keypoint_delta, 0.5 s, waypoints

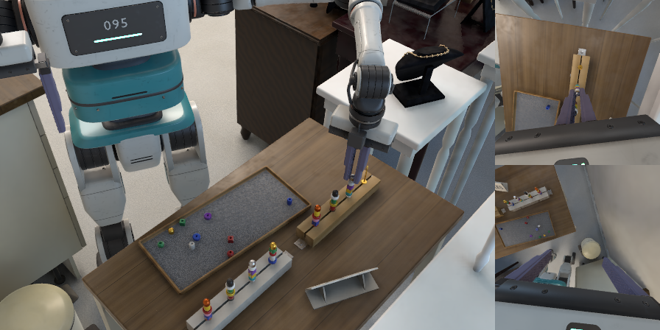R -378 582 644, 0 100 0, -95 0 -30, 128. L 237 866 812, 0 100 0, 88 0 -48, 12. Camera 966, 0 72 70, 100 0 0

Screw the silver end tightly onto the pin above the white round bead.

R500500500500500500500500500 L500505500489499494511499506
